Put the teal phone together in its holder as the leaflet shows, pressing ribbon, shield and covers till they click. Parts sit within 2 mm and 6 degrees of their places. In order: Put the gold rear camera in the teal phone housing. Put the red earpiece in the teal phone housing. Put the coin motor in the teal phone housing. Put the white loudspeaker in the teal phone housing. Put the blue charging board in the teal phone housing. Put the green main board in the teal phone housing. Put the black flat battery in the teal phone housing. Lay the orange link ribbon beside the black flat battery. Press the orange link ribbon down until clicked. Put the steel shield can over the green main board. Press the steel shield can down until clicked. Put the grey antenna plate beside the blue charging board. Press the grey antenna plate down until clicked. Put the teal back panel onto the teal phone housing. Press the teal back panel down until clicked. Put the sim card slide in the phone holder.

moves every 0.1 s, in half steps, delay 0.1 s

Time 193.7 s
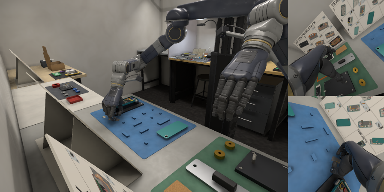C522 R465593420500600500465500406014t518526607i517568607m506544574r490540566l479539560e489552520 L552547348500600500578500563096t515512623i521394624m504394625r487393622l472396602e623554356

R500506502
R500502502
hold
Ri500500501
Rt500504500i501496501
Rt500505500
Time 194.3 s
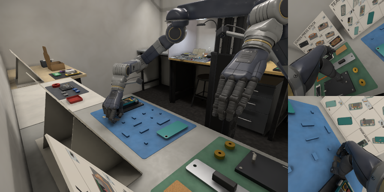C522 R465596420500600500465500406014t518526606i517567607m506544574r490540566l479539560e490553520 L552546348500600500578500563096t515512623i521394624m504394625r487393622l472396602e623554356

Ri500495500
R503502504i500495500
Ri500495500
R503500504t500501500i501495500
Rt500498500i500499500
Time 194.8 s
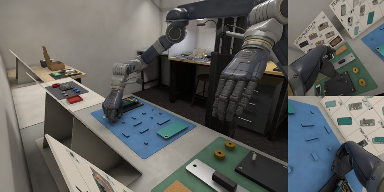C522 R465596419500600499465499406007t518531606i518563608m506543574r490540566l479539560e490553520 L552547348500600500578500563096t515512623i521394624m504394625r487393622l472396602e623554356

Rt500501499i500498499m500500497r500501498l500501498
Rr500500497l501500497
Rt500503499i500497499m500500497l501500497
Rm500500497r500500497l501500498
Rm500500497r500500497l500500498
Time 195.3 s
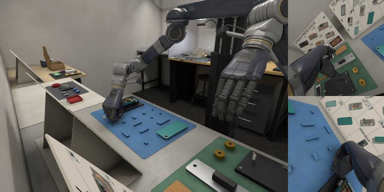C522 R465596420500600500465500406007t517531606i518562608m506544571r490540563l479539557e490553520 L552547348500600500578500563096t515512623i521394624m504394625r487393622l472396602e623554356

Rm500500497
Rm500500497r500501498l500501498
hold
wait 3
R500494502m500500501
R500486502
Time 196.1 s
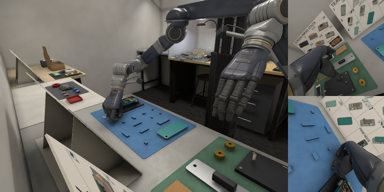C522 R465596420500600500465500406007t517531607i518562608m506544566r490541560l479540554e490553520 L552547348500600500578500563096t515512623i521394624m504394625r487393622l472396602e623554356

R500480500t500502499e490486499
R502482500
R502490502500500498500l500500501
R502496502
hold
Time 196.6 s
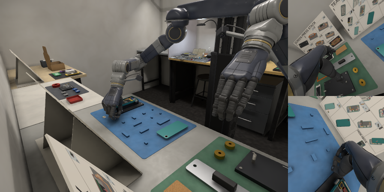C522 R465592420500600500465500406007t518531607i518562608m506544567r490541560l479540554e489551521 L552547348500600500578500563096t515512623i521394624m504394625r487393622l472396602e623554356

hold
R500488500500490500500
R500478502500478500500
R500482502500470500500
R500488502500466500500
R502490502500462500500
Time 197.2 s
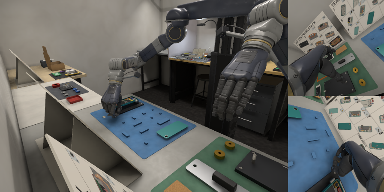C522 R465589420500600500479500402007t518531607i518562608m506544567r490541560l479540555e487548521 L552547348500600500578500563096t515512623i521394624m504394625r487393622l472396602e623554356

R500490502498462500500
R498492502498462500500
R499492504500462500500
R499492504500464500500e483482482
R499492504500462500500
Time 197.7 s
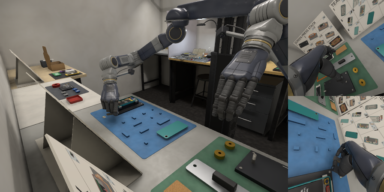C522 R464587420500600500515500401007t518531607i518562608m506544567r490541560l479540555e483544518 L552547348500600500578500563096t515512623i521394624m504394625r487393622l472396602e623554356

R497494507500462500500
R497496507500462500500
R497498507500462500500
R497500505500464500500
R499504504500464500500
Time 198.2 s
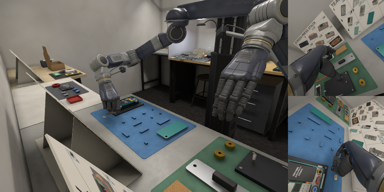C522 R463586421500600500549500413007t518531607i518562608m506544567r490541560l479540555e480541512 L552547348500600500578500563096t515512623i521394624m504394625r487393622l472396602e623554356

R499506506500462500500
R499506504500462500500e487484466
R498506502500462500500
R500506502500462500500
R500506502500462500500
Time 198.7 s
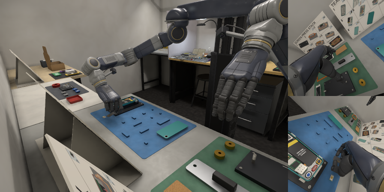C522 R463588422500600500576500435007t518531607i518562608m506544567r490541560l479540555e477538503 L552547348500600500578500563096t515512623i521394624m504394625r487393622l472396602e623554356

R500508502500464502500
R500508502500464502500
R501508504500462500500
R500506502500462500500e496480456
R502506502500462500500
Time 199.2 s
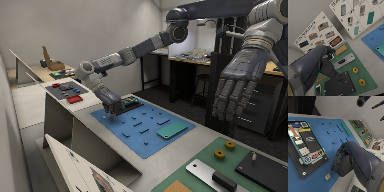C522 R462590423500600500594500467007t518531607i518562608m506544567r490541560l479540555e475535492 L552547348500600500578500563096t515512623i521394624m504394625r487393622l472396602e623554356

R502508502500464500500
R500512502500474502500
R500516502502486502500
R502514502
R502510502500498500500
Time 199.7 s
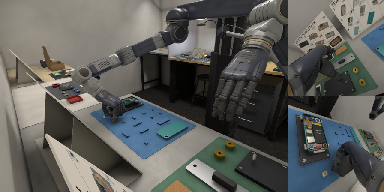C522 R462593423500600500600500493007t518531607i518562608m506544567r490541560l479540555e475533484 L552547348500600500578500563096t515512623i521394624m504394625r487393622l472396602e623554356

R500506502
R502506502
R502504502
hold
R502500502
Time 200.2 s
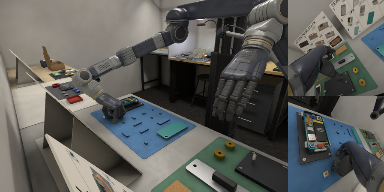C522 R462595423500600500600500494007t518531607i518562608m506544567r490541560l479540555e476533483 L552547348500600500578500563096t515512623i521394624m504394625r487393622l472396602e623554356

hold
hold
Rt500501499i501498499
Ri500499500
Rt500499500i500501500
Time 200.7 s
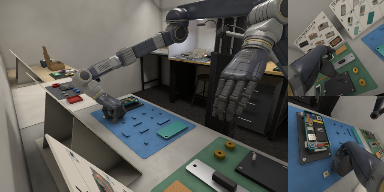C522 R462596423500600500600500494007t518531607i518562608m506544567r490541560l479540555e476533483 L552547348500600500578500563096t515512623i521394624m504394625r487393622l472396602e623554356

Rt500497500i499502500
Rt500496500i500504500
Ri500504500
Rt500498500i500504500
Ri499503500
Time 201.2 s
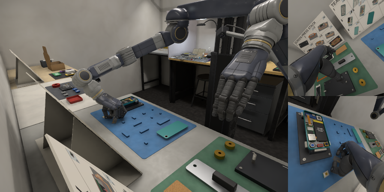C522 R462596423500600500600500494012t518527607i518565608m506544567r490541560l479540555e476533483 L552547348500600500578500563096t515512623i521394624m504394625r487393622l472396602e623554356

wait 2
R500498502
R500488502i500499500
R500478502i500499500
R502476502m500500503r500500502l500500502
R502478502m500500505r500500503
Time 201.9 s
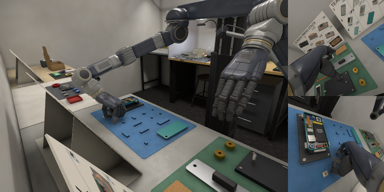C522 R462593423500600500600500494014t518526607i517567608m506544567r490541560l479540555e475533483 L552547348500600500578500563096t515512623i521394624m504394625r487393622l472396602e623554356

Rm500500505r499500503l500500502
Rm500500504l500500502
Rr500500502
R502498502r500500502
R502496502500502500500l500500501
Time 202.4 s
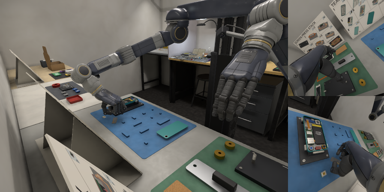C522 R462591423500600500600500494014t518526607i517567608m506543573r490541563l478540558e475532484 L552547348500600500578500563096t515512623i521394624m504394625r487393622l472396602e623554356

R500490502500510500500r500500502
R500482502498520500500r500499501l501499501e495496521
R502484502498530500500r500499501e494500531
R500492502500536500500
R500494502500536500500
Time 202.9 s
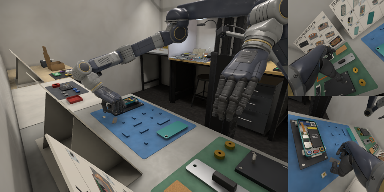C522 R462588423500600500599500484014t518526607i517567608m506543574r490540566l478540559e474532489 L552547348500600500578500563096t515512623i521394624m504394625r487393622l472396602e623554356

R502494502500536500500
R502494500500538500500
R502494500500538500500
R500494502498536500500e503508534
R500494502498536500500
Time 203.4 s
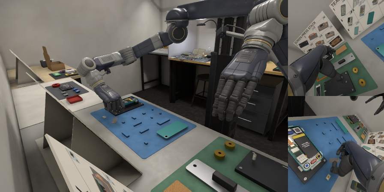C522 R462587422500600501585500447014t518526607i517567608m506543574r490540566l479539559e475536499 L552547348500600500578500563096t515512623i521394624m504394625r487393622l472396602e623554356

R502494500500538500500
R502494500500538500500
R502494500500536500500
R502494500500536500500
R502494498500536500500e508504529
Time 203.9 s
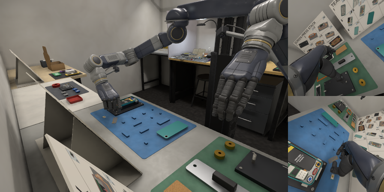C522 R462586422500600500564500423014t518526607i517567608m506543574r490540566l479539559e478539508 L552547348500600500578500563096t515512623i521394624m504394625r487393622l472396602e623554356

R500494498498538500500
R500496498498538500500
R502498498500536500500
R502498498500536500500
R502500498500536500500
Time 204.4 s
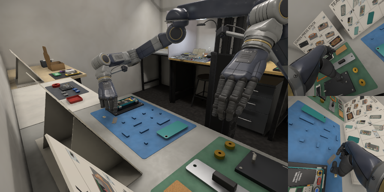C522 R462584421500600500533500406014t518526607i517567608m506543574r490540566l479539559e481541516 L552547348500600500578500563096t515512623i521394624m504394625r487393622l472396602e623554356

R501502496500536500500e504498516
R501502496500538502500
R502502498500538502500
R502502500500538500500
R502502500500536500500
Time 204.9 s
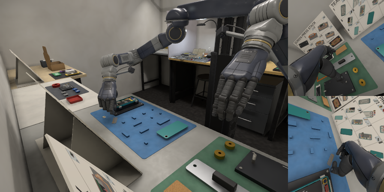C522 R462585420500600500498500400014t518526607i517567608m506543574r490540566l479539559e483542520 L552546348500600500578500563096t515512623i521394624m504394625r487393622l472396602e623554356

R502504500500536500500
R502504500500538500500
R502504500500538500500
R502504500500536500500
R500504500500536500500
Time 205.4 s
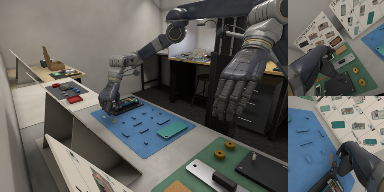C522 R462586420500600500460500408014t518526607i517567608m506543574r490540566l479539559e485546520 L552547348500600500578500563096t515512623i521394624m504394625r487393622l472396602e623554356

R502504500500538500500e502512486
R502502500500538500500
R502504500500538500500
R502504500500536500500
R502504502500536500500
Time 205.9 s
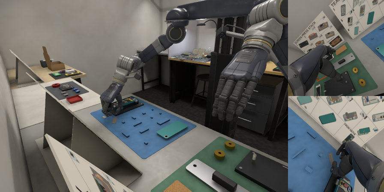C522 R462587419500600500433500426014t518526607i517567608m506543574r490540566l479539559e486550516 L552547348500600500578500563096t515512623i521394624m504394625r487393622l472396602e623554356

R500504502502538500500
R500504500502538502500
R502504500500536502500e497506468
R502504502500536500500
R502504502500536500500
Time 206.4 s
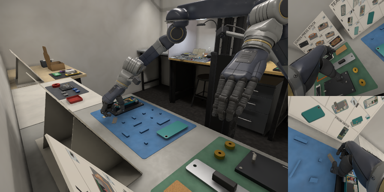C522 R462589419500600500410500457014t518526607i517567608m506543574r490540566l479539559e487554509 L552547348500600500578500563096t515512623i521394624m504394625r487393622l472396602e623554356

R502504502500536500500
R500504502500538500500
R500504500502538500500
R502504500502534500500
R502502502500520500500e497498480
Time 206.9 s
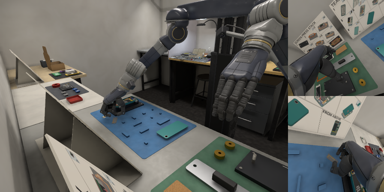C522 R462590419500600500400500491014t518526607i517567608m506543574r490540566l479539559e488556499 L552547348500600500578500563096t515512623i521394624m504394625r487393622l472396602e623554356

hold
hold
hold
hold
hold
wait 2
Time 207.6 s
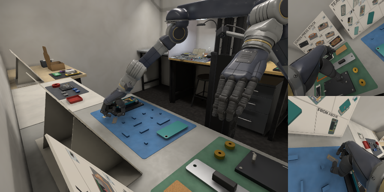C522 R462591419500600500400500500014t518526607i517567608m506543574r490540566l479539559e488556496 L552547348500600500578500563096t515512623i521394624m504394625r487393622l472396602e623554356

R500514502
R500528500
R502526500
R502516502
R500508502
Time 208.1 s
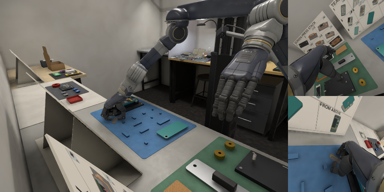C522 R462595419501600500400501500014t518526607i517567608m506543574r490540566l479539559e489558497 L552547348500600500578500563096t515512623i521394624m504394625r487393622l472396602e623554356

hold
Ri500501501
hold
Rt500504500i500497501
Rt500505500i500496501
Ri500496501
Rt500503500i501495500
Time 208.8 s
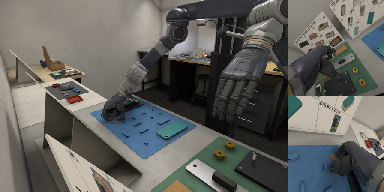C522 R462596419500600500400500500010t518529607i517565608m506543574r490540566l479539559e489558497 L552547348500600500578500563096t515512623i521394624m504394625r487393622l472396602e623554356

R504502501t500502500i501495500
Ri501495500
Rt500499499i500499499
Rt500501498i500497498m500500498r500501498l500500498
Rm500500497r500500497
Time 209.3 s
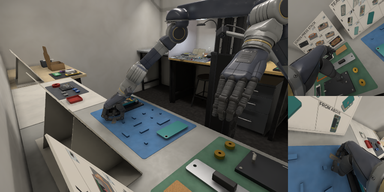C522 R462596419500600500400500500007t518531607i518562608m506543574r490540566l479539559e489558497 L552547348500600500578500563096t515512623i521394624m504394625r487393622l472396602e623554356

Rt500503499m500500497l501500497
Rm500500497r500500497
Rm500500497r500500497l501500498
Rm500500497l500501498
Rm500500497r500501498
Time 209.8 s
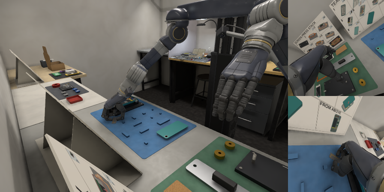C522 R462596419500600500400500500007t518531606i518562607m506543569r490540562l479539556e489558497 L552547348500600500578500563096t515512623i521394624m504394625r487393622l472396602e623554356

hold
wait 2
R502500502t500501499m500501500r500501499l500500499
R502494502i500497500
R502486502m500500501
R500482502l500500501
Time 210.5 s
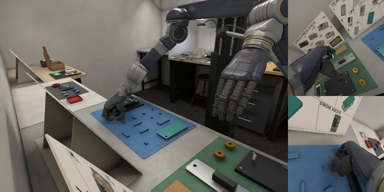C522 R462595419501600500400501500007t518531606i518562608m506544566r490542559l479540554e489558497 L552547348500600500578500563096t515512623i521394624m504394625r487393622l472396602e623554356

R500482502r500500501
R500488502
R500494502
hold
hold
R503472508500492502500e489486508
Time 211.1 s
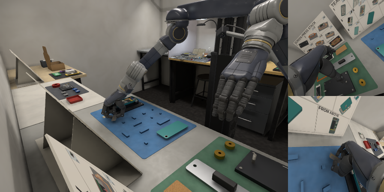C522 R462592419500600500400500500007t518531606i518562608m506544567r490542560l478540555e489557497 L552547348500600500578500563096t515512623i521394624m504394625r487393622l472396602e623554356

R509448519500482502500e485480522
R521450543500472500500e498490555
R532464568500466500500e515502585
R538480581500462500500e532508605
R541494585500462500500e547508614
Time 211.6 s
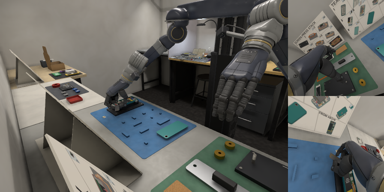C522 R466582428499600500402499481007t518531606i518562608m506544567r490542560l478540555e488555508 L552547348500600500578500563096t515512623i521394624m504394625r487393622l472396602e623554356

R541500585500462500500e560500619
R541500585500462500500e568488619
R538500581500464500500e576476616
R535504576500468500500e580466603
R526506555500480500500
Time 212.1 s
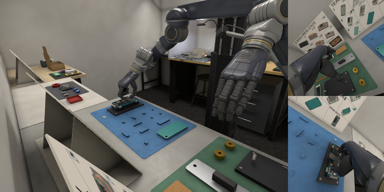C522 R477582450498600499415498447007t518531606i518562608m506544567r490542560l478540555e506554541 L552547348500600500578500563096t515512623i521394624m504394625r487393622l472396602e623554356

R515508534500492498500
R506510515
R503508506t500501500i501497498m500500501
R502504502502500500500
hold
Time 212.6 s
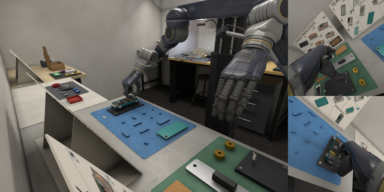C522 R481584459499600499421499439007t518531606i518562608m506544567r490542560l478540555e516549552 L552547348500600500578500563096t515512623i521394624m504394625r487393622l472396602e623554356

R500498502
hold
hold
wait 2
R500502500500502498500
R500506500502504498500
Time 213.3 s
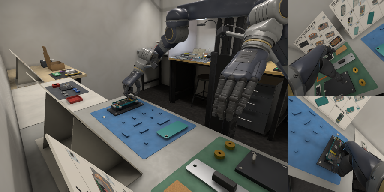C522 R481584459499600500421499439007t518531607i518562607m506544568r490542560l478540555e516549551 L552546348500600500578500563096t515512623i521394624m504394625r487393622l472396602e623554356

R500506500504502497500
R502504502
R502502502
hold
hold
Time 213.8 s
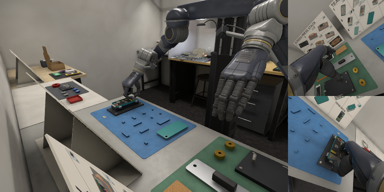C522 R481586459501600501420502440007t518531607i518562607m506544568r490542560l478540555e515550550 L552547348500600500578500563096t515512623i521394624m504394625r487393622l472396602e623554356

hold
hold
Rt500501499i500499499
Rt500501500i500499500
Rt500498500i500502500
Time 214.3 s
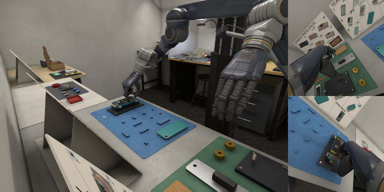C522 R481586459501600501420501440007t518531607i518562607m506544568r490542560l478540555e515550550 L552547348500600500578500563096t515512623i521394624m504394625r487393622l472396602e623554356

Rt500496501i500503500
Rt500496500i500504500
Rm500500503r500500502l500500502
Rt499500499i499502500m500500504l501499503
Rm500500505l501498503
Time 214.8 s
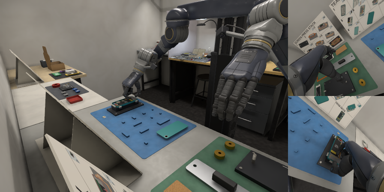C522 R481586459501600501420501440013t518527607i518565607m506543570r490542561l478540556e515550550 L552547348500600500578500563096t515512623i521394624m504394625r487393622l472396602e623554356

R500494502r500500502l501499503
R502482502m500500502l500500502
R502470500r500500502
R500460500
R502466502r500499501
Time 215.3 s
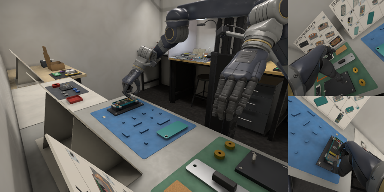C522 R481581459501600501420501440012t517528606i517566607m506543574r490542564l479539559e513549550 L552546348500600500578500563096t515512623i521394624m504394625r487393622l472396602e623554356

R502484502
Rr500499501
hold
hold
R502500500500486500500t501505500i501495500
R502502498500468500500
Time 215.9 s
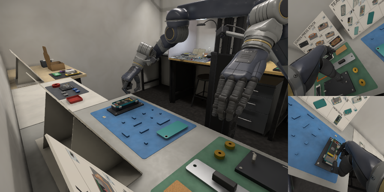C522 R481578459501600501421502439012t517528606i517566607m506543574r490541566l479539559e511548549 L552547348500600500578500563096t515512623i521394624m504394625r487393622l472396602e623554356

R502502498498462500500
R500504500498462500500t500502500i500496500
R502504500498462500500
R502504500500462500500t500501500
R502506500500462500500i500499500
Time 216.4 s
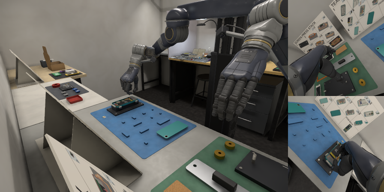C522 R481579458500600501444501417004t518533607i518560608m506543574r490541566l479539559e512541555 L552546348500600500578500563096t515512623i521394624m504394625r487393622l472396602e623554356

R502506500498462500500t500504498i501495498m500500499r500500499l500500499
R502506500498462500500t500502500i500499500m500500501r500500501l500500501
R500504502500462500500t500504498i501495498m500500499r500500499l500500499
R500504502500462500500t500500501i500502501m500500501r500500501l500500501e482480499
R502506500498462500500
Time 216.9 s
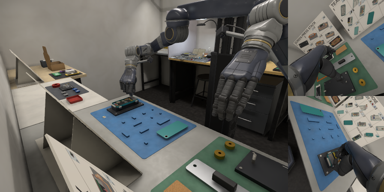C522 R481581458500600501481501402000t518537605i519556607m506543573r490541565l478539559e510535556 L552546348500600500578500563096t515512623i521394624m504394625r487393622l472396602e623554356

R502506500498462500500
R502506502500462500500
R502506502500462500500t500499500
R500504500500462500500
R500506500500462500500
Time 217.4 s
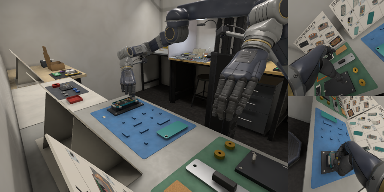C522 R481582458500600500514500401000t518536606i519559608m506543574r490541566l478539560e505534554 L552546348500600500578500563096t515512623i521394624m504394625r487393622l472396602e623554356

R502506502500462500500
R502506502500462500500e473496480
R502506502500462500500
R500506502500462500500
R500504500500464500500
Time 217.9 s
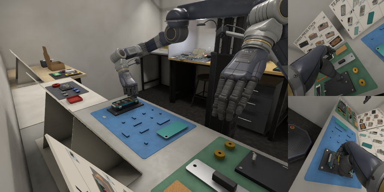C522 R481584458500600500548500412001t518535606i519559608m506543574r490541566l478539560e498534548 L552546348500600500578500563096t515512623i521394624m504394625r487393622l472396602e623554356

R502506500500478500500
R502508502
R502510502
R502510502
R500514502i499500501
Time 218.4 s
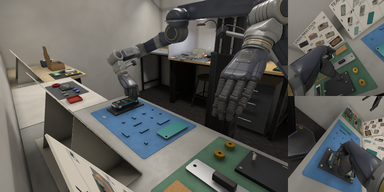C522 R481586458500600500563500422001t518535606i519558607m506543574r490541566l478539560e495535545 L552546348500600500578500563096t515512623i521394624m504394625r487393622l472396602e623554356

R500516502
R500518502i499501501e498500498
Rt501504500i500498500m500500499r500500499l501500499
R500518502t501507498i501495499m500500497r500500497l501500497
R500520502t501511496i501492497
